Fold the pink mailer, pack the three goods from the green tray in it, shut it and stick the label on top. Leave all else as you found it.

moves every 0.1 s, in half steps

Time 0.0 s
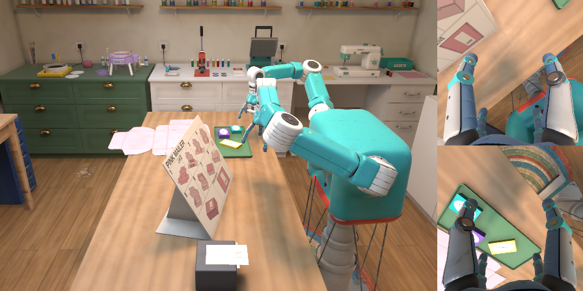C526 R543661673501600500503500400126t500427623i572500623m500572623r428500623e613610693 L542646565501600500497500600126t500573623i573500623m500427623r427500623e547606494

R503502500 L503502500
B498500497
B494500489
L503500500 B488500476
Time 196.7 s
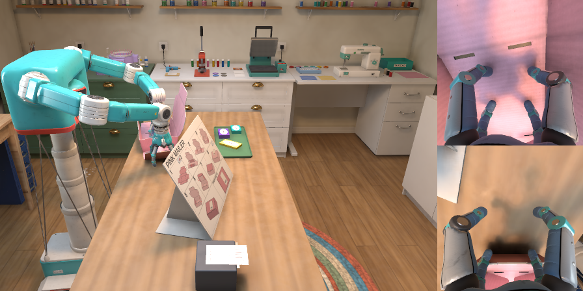C526 R440680592500600500415500552100t500444623i556500623m500557623r443500623e399609543 L422690675499600499566501575079t500546623i546500623m500454623r454500623e389626734

R504486524r499500500 Lm500502500
R504486524m500501500
R504486524
R505488522 Li499500502
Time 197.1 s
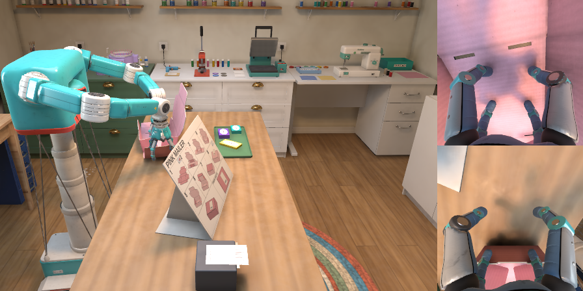C526 R439675597500600501415500552100t500444623i556500623m500557623r442500623e401607545 L422690675499600499566501575079t500547623i545500623m500454623r454500623e389626734

R507494513r501500500
R511502506m500500499 Lr488500501
Li500500501
hold
R512508504
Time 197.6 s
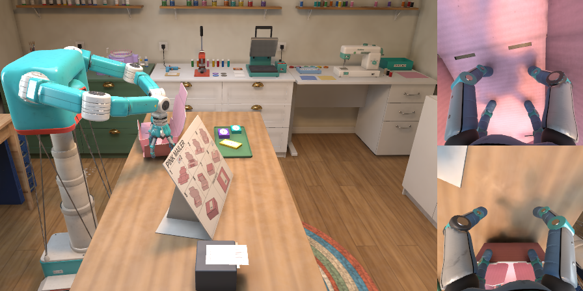C526 R439674598500600500415500552099t500444623i556500623m500556623r443500623e401606546 L422690675499600500566501575079t500547623i545500624m500454623r454500623e389626734

R510522510 Li501500501m500501500
R506536518m500500501
R505542522 L508534503
R507544521
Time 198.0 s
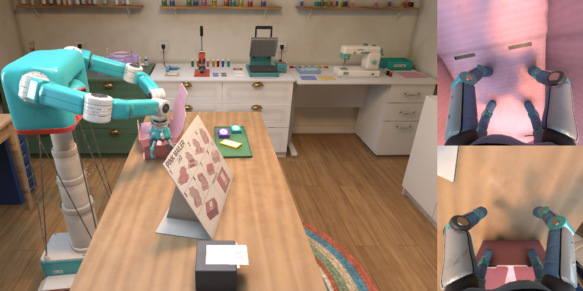C526 R438679601500600501415500552099t500444623i556500623m500556623r444500623e402610548 L422690675499600500566501575079t500547623i545500623m500454623r454500623e389626734

R508546516 Li502500501r488500501
R509542512 Li502500500m500500499r488500500
R509520507
R509494507
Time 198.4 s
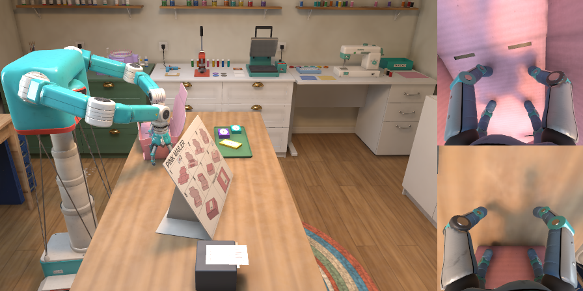C526 R437685603500600501415500552098t500444623i556500623m500556624r444500623e402613550 L422690675499600500566501575079t500547623i546500623m500455623r454500623e389626734

R509480507e492460471 Li502500501
R509478507e491460470 Lr487500501
R509478507m500501500r500500501 Li503500501m500499501
R509478507m500502499
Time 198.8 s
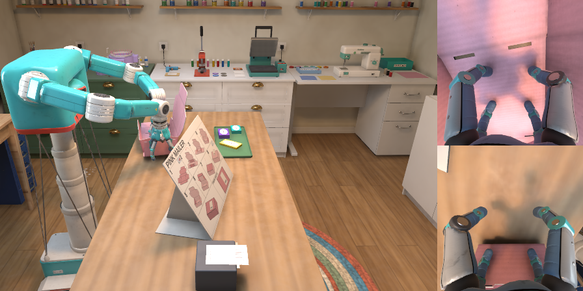C526 R437679604500600500415500552098t500444623i556500623m500556624r444500623e403609550 L422690675499600500566501575079t500547623i546500623m500455622r454500622e389626734

R508478509
R509478512r499500500 Lt500499500
R509478512
R509480512
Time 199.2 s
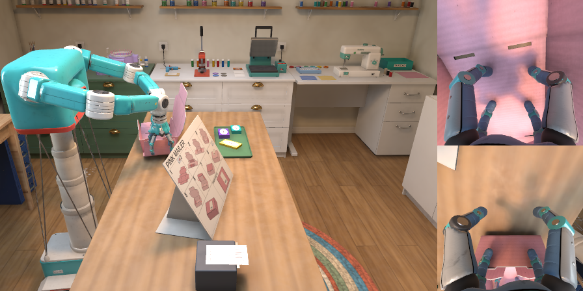C526 R437674606500600500415500552099t500444623i556500623m500556623r444500624e403606550 L422690675499600500566501575079t500547623i546500623m500455623r454500623e389626734

R509480512 Li504500502m500498501
R509482512r500500499
R510490510 Lr486500502
hold
